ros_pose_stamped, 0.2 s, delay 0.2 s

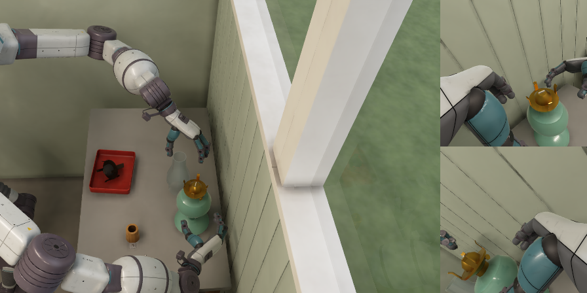R 834 -218 916, -21 95 -21, 98 22 -2, 96, tips 22 0 153, 30 116 155, 6 116 154. L 776 -11 1027, 3 -26 -97, -96 26 -9, 94, tips 21 0 153, 30 -115 155, 6 -115 155. Base. Camera 716 -1026 2292, 11 64 -76, 99 -5 10
right_pose: {position: {x: 0.8336, y: -0.2177, z: 0.9160}, orientation: {x: -0.491, y: -0.603, z: -0.389, w: 0.494}}
right_gripper: {position: 0.0958}
right_thumb: {thumb_x: 0.0215, thumb_y: -0.0002, thumb_z: 0.1531}
right_index: {index_x: 0.0299, index_y: 0.1162, index_z: 0.1547}
right_middle: {middle_x: 0.0056, middle_y: 0.1159, middle_z: 0.1543}
left_pose: {position: {x: 0.7765, y: -0.0107, z: 1.0275}, orientation: {x: 0.599, y: -0.790, z: 0.111, w: 0.067}}
left_gripper: {position: 0.0945}
left_thumb: {thumb_x: 0.0212, thumb_y: -0.0004, thumb_z: 0.1533}
left_index: {index_x: 0.0298, index_y: -0.1153, index_z: 0.1548}
left_middle: {middle_x: 0.0059, middle_y: -0.1152, middle_z: 0.1546}
base: {forward: 0.0000, left: 0.0000, turn_left: 0.000}

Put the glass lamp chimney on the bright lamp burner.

right_pose: {position: {x: 0.8337, y: -0.2179, z: 0.9154}, orientation: {x: -0.491, y: -0.603, z: -0.389, w: 0.494}}
right_gripper: {position: 0.0961}
right_thumb: {thumb_x: 0.0216, thumb_y: -0.0003, thumb_z: 0.1536}
right_index: {index_x: 0.0299, index_y: 0.1164, index_z: 0.1546}
right_middle: {middle_x: 0.0056, middle_y: 0.1161, middle_z: 0.1544}
left_pose: {position: {x: 0.7638, y: 0.0269, z: 1.0250}, orientation: {x: 0.711, y: -0.683, z: 0.142, w: 0.089}}
left_thumb: {thumb_x: 0.0219, thumb_y: -0.0002, thumb_z: 0.1533}
base: {forward: -0.0001, left: 0.0000, turn_left: 0.000}
